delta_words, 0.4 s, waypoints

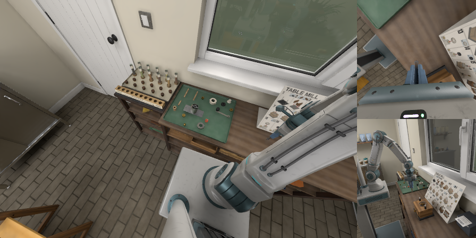R 506 589 241, -1 100 0, 81 1 59, 7. Base. Camera 754, 0 87 50, 100 0 0

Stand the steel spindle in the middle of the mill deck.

R right 153 near 79 tipright 1 close 7 B500500500
